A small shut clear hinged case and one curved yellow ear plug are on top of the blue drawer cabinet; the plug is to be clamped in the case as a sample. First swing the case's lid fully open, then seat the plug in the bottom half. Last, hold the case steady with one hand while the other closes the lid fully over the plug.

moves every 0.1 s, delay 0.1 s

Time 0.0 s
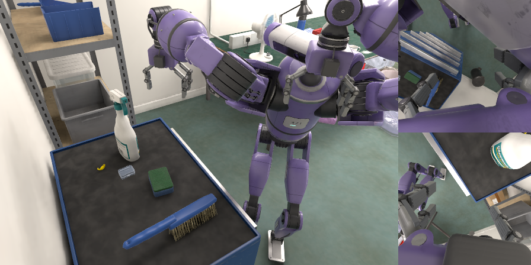C538 R470615463500600500403500525128e518569395 L575594403500600500597500475128e651558375

hold
R500498500e497502499 L500498500e497503496
R500493501e492504498 L500493501e490507490
R500487501e490501499 L500486501e486505487
R500481500499500500500e491495500 L500480500499500500500e486500489
R500476500e491491502 L500475501e486495492
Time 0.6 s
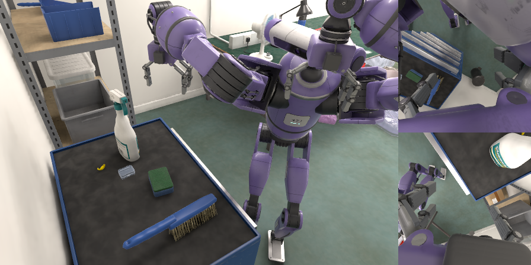C538 R470609463500600499403500525128e514569395 L575587403500600499597500475128e646559370

R500473501e493488503 L501473502e486492495
R500474501e496486503 L500474501e489489498
R500479501e498486503 L500479500e494488500
R500482500499500500500e499487503 L500483500e497487501
R501483500e500487503 L500483501499500500500e499485502
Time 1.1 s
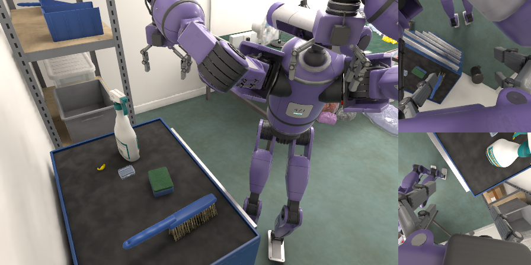C538 R470596464500600499403500525128e512562397 L576574403500600499597500475128e641553369

R500482501e501486503 L500481501e500482504
R500480501e502485504 L500480501e502480505
R500479500e503484504 L500479501e504478507
R500479500e504484505 L500479500e505478508
R500480500e504486505 L500480500e505479508
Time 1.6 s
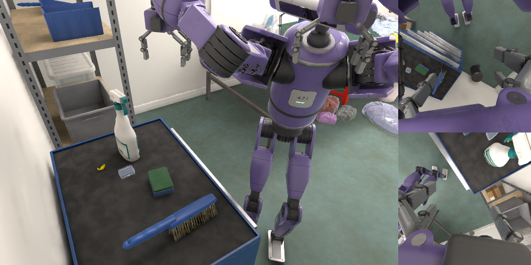C538 R470585464500600498403500525128e513553399 L576563404500600498597500475128e642542373

R500481500e504489506 L500481499e505481509
R500483499e506492506 L500484498e506482510
R500488498501500500500e508495506 L499489498501500500500e508484510
R500496498e503504503 L499497497e505493506
R499501497501500500500e498509500 L500503496501500500500
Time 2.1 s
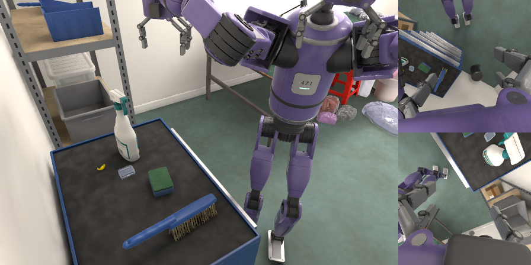C538 R470577464500600499403500525128e516549402 L575555403500600499597500475128e645534377

R499501498
hold
hold
hold
R496499495496501500460e504487502 L499500498502499502460e506501500
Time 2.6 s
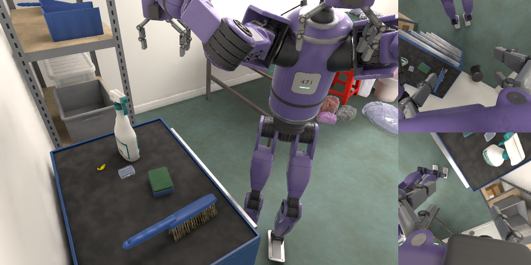C538 R470578463500600500403500525128e516552401 L575556403500600500597500475128e646534377

R491500486492502501460e510475504 L497502492506498505460e515503499
R484501474487503503460e517464506 L495505486511496510460e528507499
R477501465484505505500e522456510 L495507481515494515460e538513499
R470501457483507507460e527453513 L494508477519493518460e539526496
R464502451485509510460e525466509 L492509474522492520465e535539493
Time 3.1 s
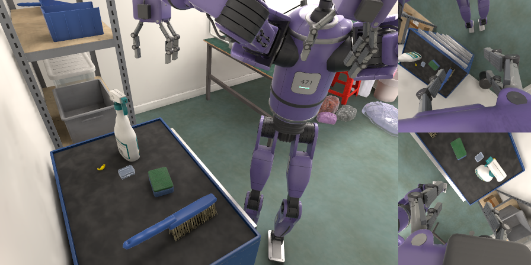C538 R460579448493597477406501533084e525532406 L573560394478595522596526486088e660541376

R461506448490510511469e517497496 L490511472523492521500e530546492
R461510448497511510500e511523485 L489511470524493520500e523553492
R463517450503512507500 L490509470525494520500e516553494
R468524454507513503500 L491509472526494519500
R475534459510513499500 L491510473526495518500
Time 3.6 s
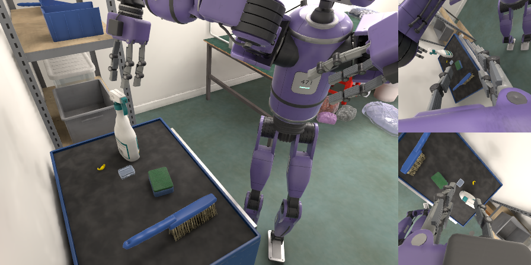C538 R442585423476594476414491550053e530538401 L568565380445565551581556515061e671563373

R481542463512512496500 L491509473526496518500
R486552469513512493500 L491510472527496517500
R491557476513513490500 L490510472527497517500
R495561486513513487500 L491509472527499517500
R497562495512513486500 L491509473527500517500
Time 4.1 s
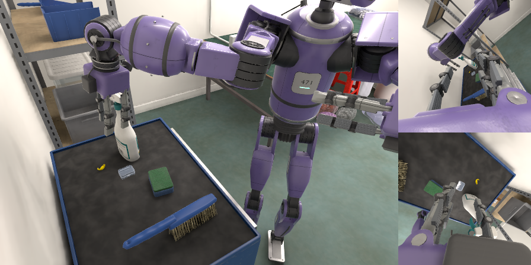C538 R434614405490599507428488568053e523566396 L563571362426506568556562555061e668597373

R500563502509513484500 L491509473526501517500
R502561508507513483500 L492509474525501516500
R502556512504511485500 L493507478521501514500
R502549515501509488500 L495505484516502511500
R502538515499506492500 L497502491510502507500
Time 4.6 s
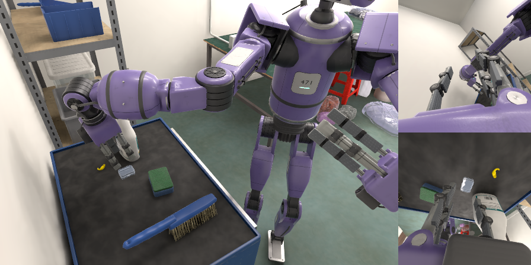C538 R434646409521596518442497581053e506583403 L559575349433459561542547578061e653616376

R502528513499503495500 L499501496505500503500
R502518509 L500500499502500501500
R501511506
L500500500
hold
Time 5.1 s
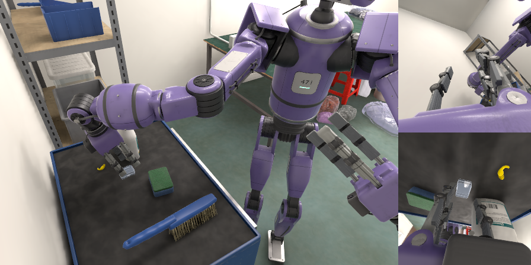C538 R435656414526595517444500583053e503588405 L559575348435453560541544580061e651617377

R500500500
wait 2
R502500499
R504501499
R505501499
R505502499
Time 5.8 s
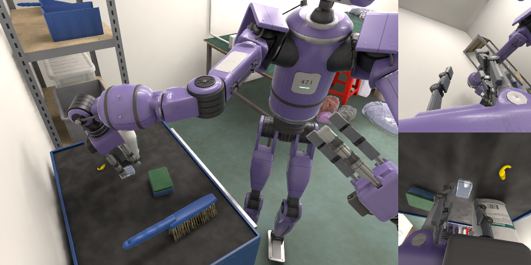C538 R436656414526595517444500583053e504588404 L559575348435454560541544580061e651617377

R504503499
R502504499
R501505499
R500506500
R500505500
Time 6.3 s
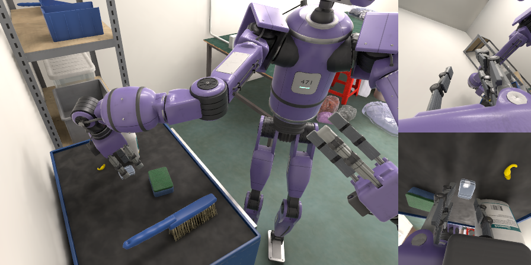C538 R437658413526595517444500583053e505589404 L559575348435454560541544580061e651617377

R500504500
R500504500
R500504500
R500504500
R500504500
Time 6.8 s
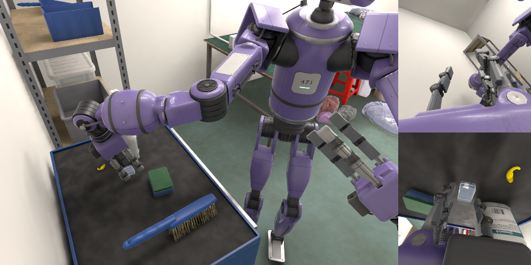C538 R437661413526595517444500583053e505591404 L559575348435454560541544580061e651617377

R500504500
R500500500
hold
hold
hold
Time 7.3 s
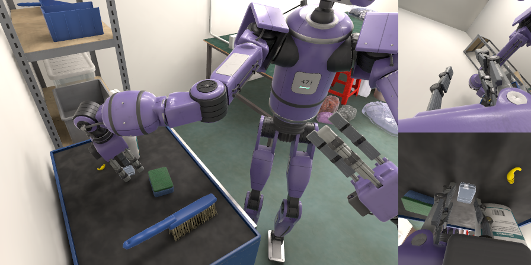C538 R437661413526595517444500583053e505591404 L559575348435454560541544580061e651617377

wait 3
R499499500
R499498500501499500478
hold
R500499500500500500500
hold
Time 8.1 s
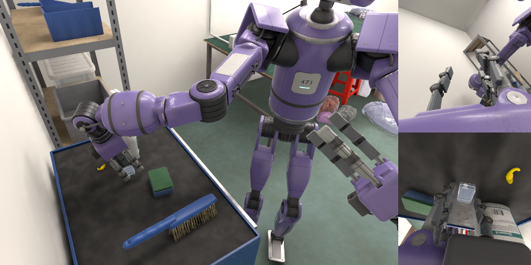C538 R437661413525595518443500582053e505591404 L559575348435454560541544580061e651617377

hold
hold
hold
hold
R500501500500500500493
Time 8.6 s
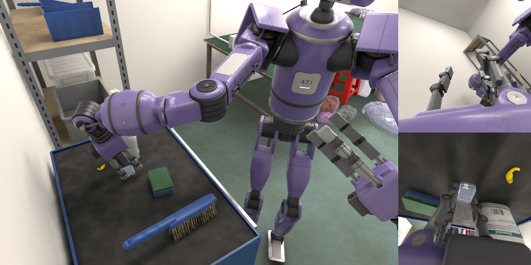C538 R437661413526595517444500583036e505591404 L559575348435454560541544580061e651617377

R500501500500500500504
hold
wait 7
R499496498
R498490497
R497479495503497501500
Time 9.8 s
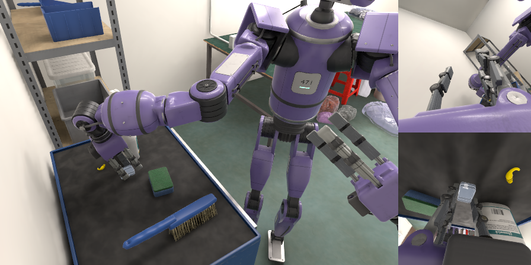C538 R437659413526595517444500583036e505590404 L559575348435454560541544580061e651617377

R496470493506493503500
R496460491510487505500
R494453490514483507500
R493448490520480510500
R493444491523478513500
